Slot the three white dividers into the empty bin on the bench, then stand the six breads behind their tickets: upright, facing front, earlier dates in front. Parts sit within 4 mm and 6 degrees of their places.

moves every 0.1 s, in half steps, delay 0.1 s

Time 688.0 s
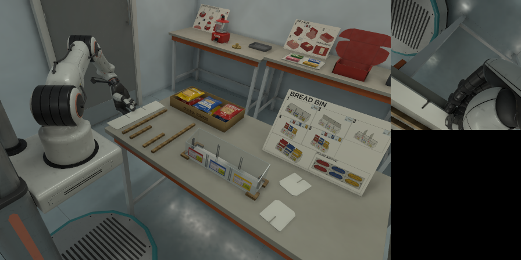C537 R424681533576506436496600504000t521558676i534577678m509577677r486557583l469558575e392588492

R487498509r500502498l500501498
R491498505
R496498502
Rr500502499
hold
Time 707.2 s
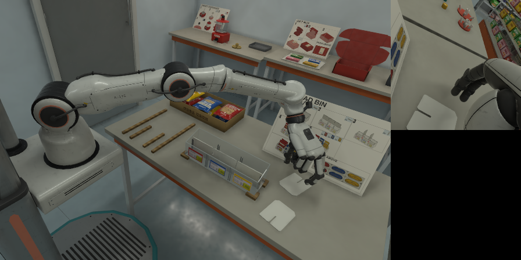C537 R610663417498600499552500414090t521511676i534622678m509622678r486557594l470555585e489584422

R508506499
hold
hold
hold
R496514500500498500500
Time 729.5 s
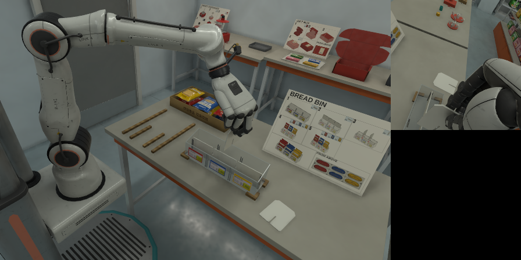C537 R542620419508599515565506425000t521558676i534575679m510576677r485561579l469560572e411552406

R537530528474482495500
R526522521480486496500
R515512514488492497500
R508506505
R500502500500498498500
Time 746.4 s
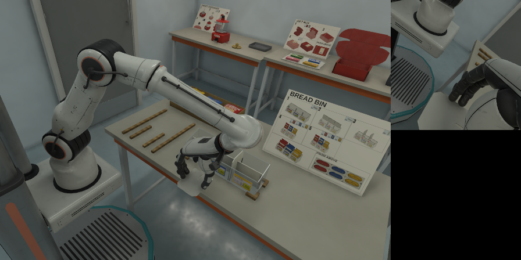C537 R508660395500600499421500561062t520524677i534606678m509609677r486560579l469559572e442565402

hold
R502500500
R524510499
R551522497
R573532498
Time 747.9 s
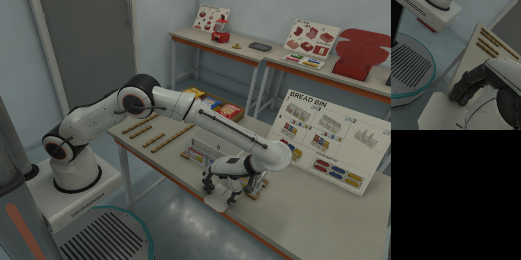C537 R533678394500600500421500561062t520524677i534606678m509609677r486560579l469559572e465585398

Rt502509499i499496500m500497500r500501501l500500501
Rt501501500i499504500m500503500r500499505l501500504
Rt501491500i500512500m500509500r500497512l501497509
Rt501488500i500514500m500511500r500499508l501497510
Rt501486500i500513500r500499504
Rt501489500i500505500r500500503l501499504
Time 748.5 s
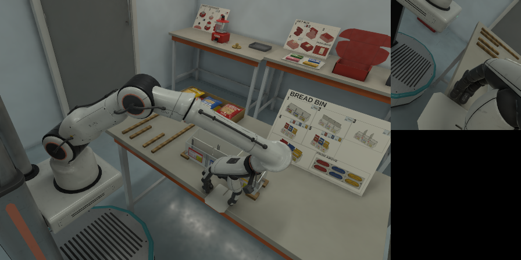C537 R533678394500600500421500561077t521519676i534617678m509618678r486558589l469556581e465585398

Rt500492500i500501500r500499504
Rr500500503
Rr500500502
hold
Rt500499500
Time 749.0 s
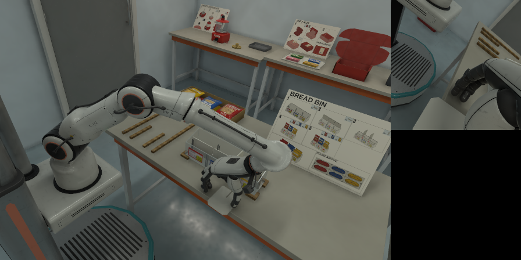C537 R533678394500600500421500561091t521508676i534621678m509621678r486558593l470555585e465585398

Rt501501500
hold
R496488502t500506500i500494500m500495500
R494466501502498498500t500512500i500489500m500489500
R484458498505492492500t500513500i500488500m500488500
R469468493510486483500t500512500i500488500m500488500
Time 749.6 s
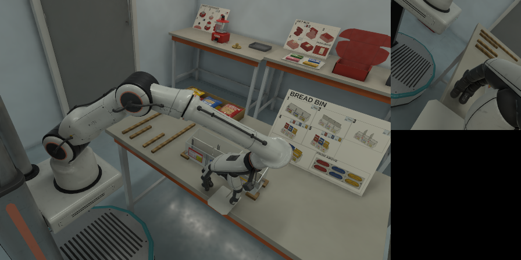C537 R532674394502600501420501560075t521516676i534613678m509613678r486557594l470555585e464584398

R457482491515480475500t500510500i500488500m500488500
R453486491515478473500t500509500i500488500m500488500
R455490491515478473500t500509500i500488500m500488500
R457490491515478473500t500510500i500490500m500490500
R459492488515478473500t500510500i500495500m500495500
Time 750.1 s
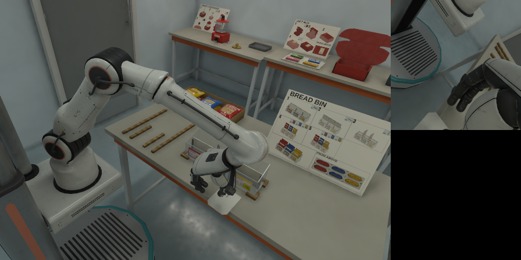C537 R522670393524596516412514544041t522532677i534594678m509594678r486557594l470555585e447569398

R461494488513480473500t500510500i500497500m500497500
R465498488513480473500t500506499i499495499m500495499r500500499l500500499
R469498489511480473500t499500500i500499500m500499500r500499500l501500500
R471500487509480471500t500501500i500499500m500499500l501500500
R475502487509480471500t501513497i499495499m500496498r500500498l500500498
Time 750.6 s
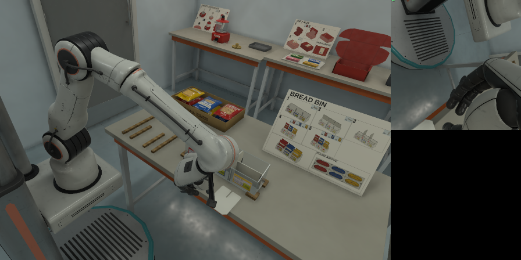C537 R514669390543583535411534529025t521542676i533588678m509588677r486557594l470555584e432560399

R477506486509482471500t500501500i500501500m500501500r500501500l500500501
R482508484507482469500t500499501r500500501l500500501
R484508484505482468500
R486508484505482468500
R488510485506482466500
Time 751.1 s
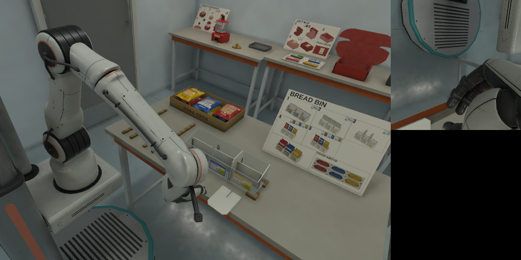C537 R510670387558564550420558518024t521544677i533589678m509589677r486557594l470555585e422557398

R490512485504482466500
R494514483502484466500
R498514484500486466500
R500516484499486468500
R504518484497484468500
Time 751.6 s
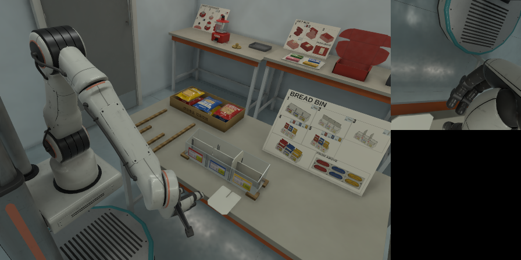C537 R509673383566541563441580509024t522544677i533589678m509589677r486557594l470555585e419556396

R510520483498484466500
R516522484496486465500
R520522484495486467500
R526524483493486467500
R530526483492488465500
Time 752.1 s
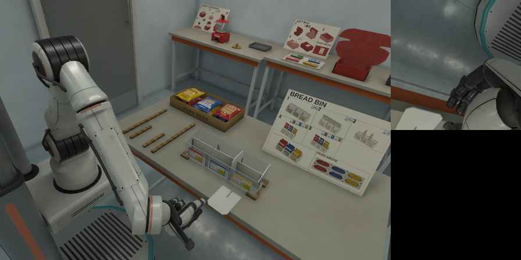C537 R513677379565521573469595500024t522544677i533589678m509589677r486557594l470555585e424559388

R530526485491488467500
R524522486493492473500
R517514490496494481500
R510506497497498490500
hold
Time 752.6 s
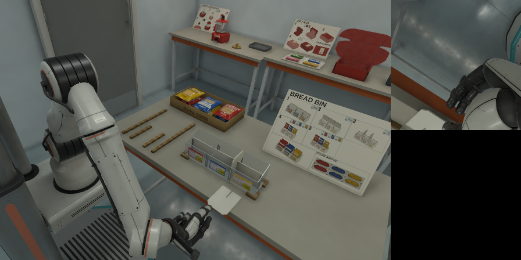C537 R520683376560509579494600494024t522544677i533589678m509589677r486557594l470555585e431566378

R500498502
hold
hold
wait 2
R502500502
hold
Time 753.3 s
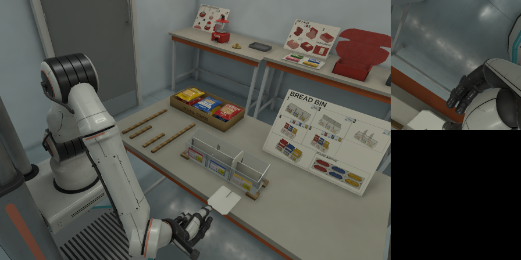C537 R520683376561509579494600493024t522544677i533589678m509589677r486557594l470555585e431566378

hold
hold
R509498511
R520498522
R531500531500502500500
R536500536500504500500
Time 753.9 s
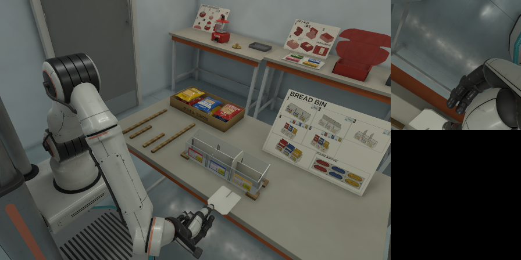C537 R522683378561509579494600493024t522544677i533589678m509589677r486557594l470555585e432566379

R531498531
R518498520500502500500
R507498507
hold
R500498502
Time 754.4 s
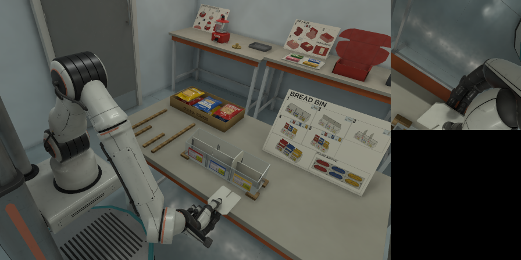C537 R529683384563509577494600494024t522544677i533589678m509589677r486557594l470555585e435566382

Rm500501501
Rt500504500i500498500m500499501
Rt500506500i500496500m500496501
Ri500496500m500495500
Rt500505500i500495500m500495500
Rt500505500i500495500m500495500
Rt500505500i500495500m500495500
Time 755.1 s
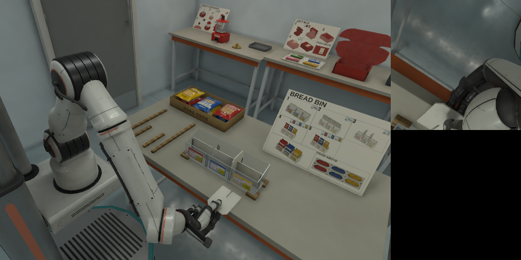C537 R529683384563509578494600493013t522550677i533585678m509584678r486557594l470555585e435566382

Rt500505500i500495500m500495500
Rt500505500i500495500m500495500
Rt499505500i500495500m500496500
Rt500501499i500499500m501500500
Rt501513495i499494497m500495497r500501498l500500498
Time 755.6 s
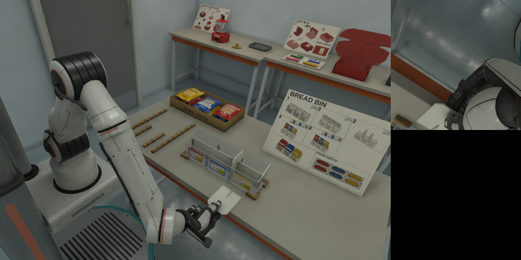C537 R529683384563509578494600493001t522556677i534578679m509578678r486557594l470555585e435566382

Rt503527489i497488495m499489494r500500496l501500496
Rt504535484i496483493m498484492r500500496
Rr500500496l501501496
Ri496483493r500500496l501501496
Rr500500496
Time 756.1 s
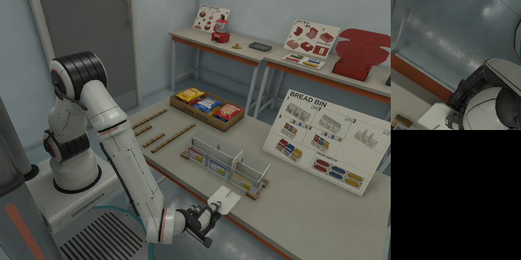C537 R529683384563509577494600493000t522559676i534577678m508577677r486557590l470556581e435566382

Rr500501496l500501497
R500496504r500501496l500501497
R498484502
R496466502r499501496l500501497
R492442503494496499500
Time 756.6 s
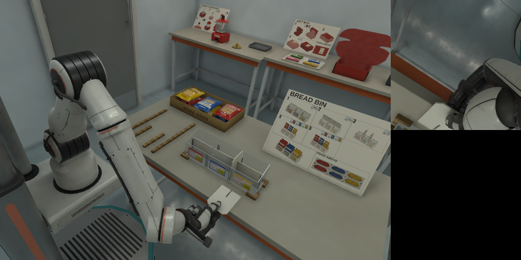C537 R529681384563509577494600494000t521559676i533577678m508577677r486558583l470557575e434565382

R485418508488490499500
R478400518480486498500r500502498l500501499
R473392525474482497500
R471388527472478495500
R473388529472476495500r499502499
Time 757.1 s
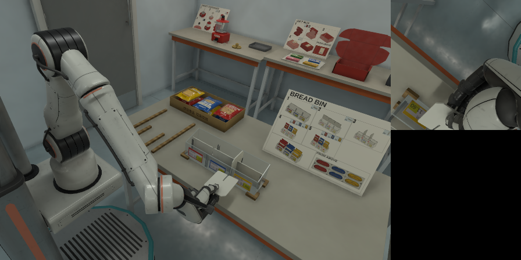C537 R524660387556519580497598479000t521559676i533577678m508577677r486560580l469559573e418556396

R475392529472476497500
R476396532472478497500
R480402534472476497500
R484410537472476497500
R486416539470476497500
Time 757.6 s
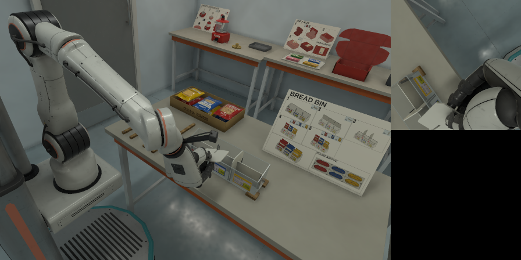C537 R516633394542541581506588453000t521559676i533577678m508577677r485561579l469559572e399552412

R487422543470476497500
R493432546470476497500
R497438546470474497500
R499444546470474497500
R499452546470476497500
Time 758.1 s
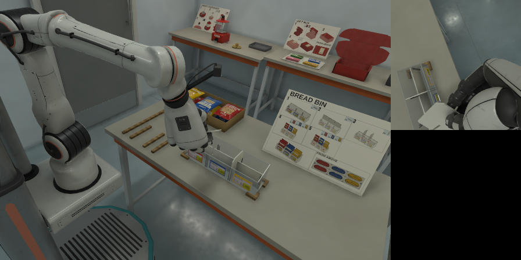C537 R512614405527563573521570432000t521559676i533577678m508577677r485561579l469559572e387553416

R501460548470476497500
R503466549470478497500t504532486i496482492
R507472549470478495500
R509480549470476495500
R513488550470476497500
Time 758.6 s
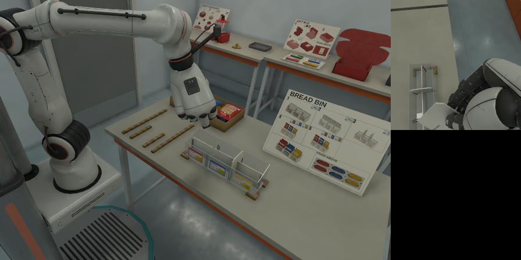C537 R512605416515582556538547421000t521559676i532577678m508577677r485561579l469559572e383553414

R515498548470478497500
R517508548470478497500
R519520546470478497500
R525532545470478497500
R527542545470478497500
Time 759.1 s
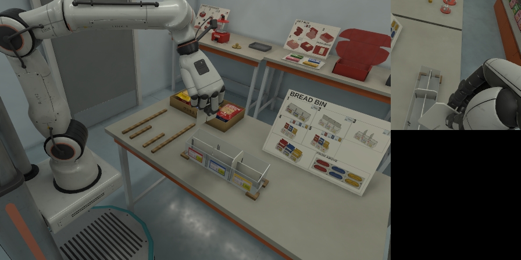C537 R516606428508595531557521420000t521559676i532577678m508577677r485561579l469559572e388552411

R530552543470478495500
R532560542470478495500
R530562539472478495500
R530558537474480495500
R521544526480486498500
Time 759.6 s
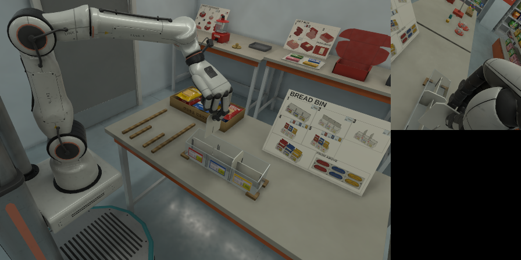C537 R524620438508600504573497432000t521559676i532577678m508577677r485561579l469559572e398552413

R512528517488490499500
R505512507
hold
hold
R498498500500500498500
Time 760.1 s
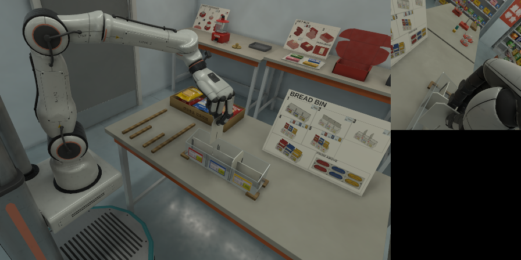C537 R528627442509599493578489438000t521559676i532577678m508577677r485561579l469559572e403552416

hold
hold
hold
hold
R498500496
R499500494
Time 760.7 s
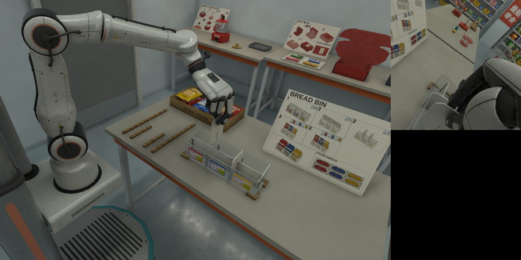C537 R528627442510599494578488439000t521559676i532577678m508577677r485561579l469559572e403552415

hold
hold
hold
R496510500500498502500
R494522501502496502500
R496528500
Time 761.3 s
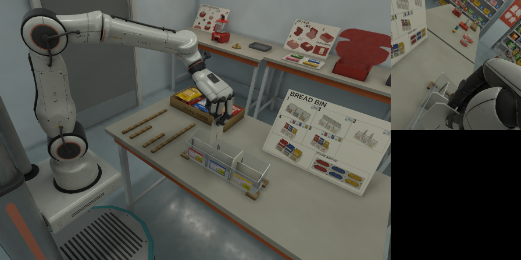C537 R528628442509599494578489439000t521559676i532577678m508577677r485561579l469559572e402552415

R498528500
R500530500
R498532500
R498540498
R498546500500500500500
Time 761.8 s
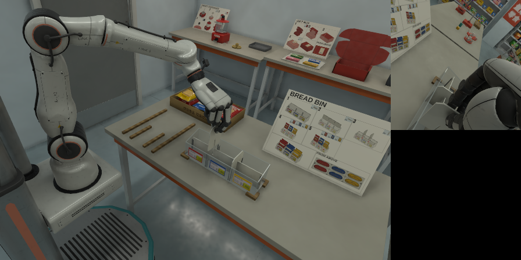C537 R527637442509599494579490440000t521559676i532577678m508577677r485561579l469559572e404552416

R498552500
R498554500t503531486
R498552500
R500546500
R498534500
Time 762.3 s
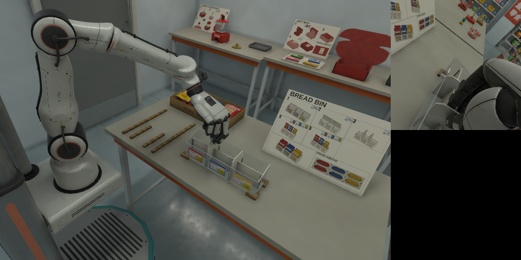C537 R527651442509599494579490440000t521559676i532577678m508577677r485561579l469559572e407553418

R498522500
R498510500
hold
hold
hold
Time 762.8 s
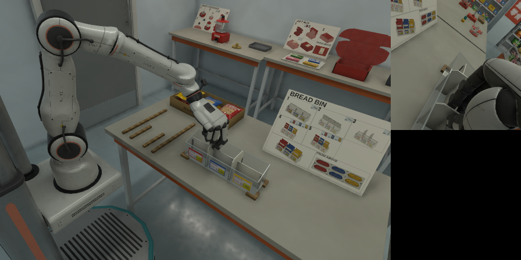C537 R527657442509599494579490440000t521559676i532577678m508577677r485561579l469559572e409553419

Rt502516494i499491496m500492496
Rt500499500i500499500m500499500
Ri500501500m500501500
Rt500499500i499501500m500501500
Rt500499500i499502500m500502500
Rt500498500i500502500m500502500
Rt500493500i501505500m500505500r500498505l501498503
Rm500505500l500498504
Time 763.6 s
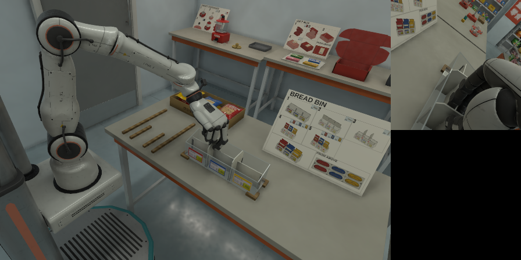C537 R527657442509599494579490440003t521556676i532581678m508581678r485561579l469559572e409553419

Ri501502500m500503500r500497510l501497508
Rm501500500r500499506l501499505
Rt501499500r500500505
Rr500500503l501500502
Rr500500503l500500502
